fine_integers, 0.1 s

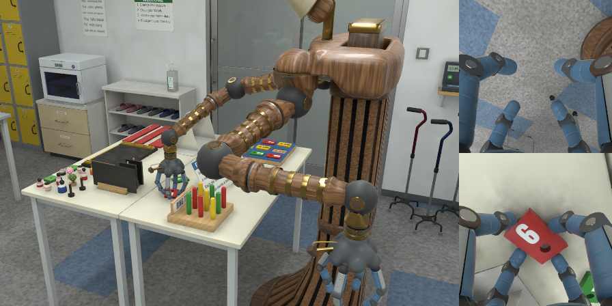R 730 32 779, 0 0 -100, 28 -96 0, 80, tips 0 -49 179, 38 0 179, 0 50 179, -34 0 179. L -225 738 995, 0 0 -100, 97 -23 0, 80, tips 0 49 179, 49 0 179, 0 -50 179, -50 0 179. Base. Camera -312 1719 1755, 37 -85 -37, -92 -40 1
73020,3239,77894,31078,4436,-13,7975,0,-4916,17875,3836,8,17894,46,5019,17883,-3419,16,17941,-22525,73775,99533,-24563,-19524,26,7961,0,4947,17896,4910,1,17883,0,-4974,17886,-4967,1,17885,0,0,0

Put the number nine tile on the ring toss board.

73072,2820,78284,31064,4503,-23,6244,0,-4111,17633,2677,9,17449,-3,3817,17537,-2262,16,17390,-22509,73783,99528,-24565,-19525,23,7951,0,4927,17959,4947,1,17892,0,-4943,17892,-4940,1,17893,4,6,1
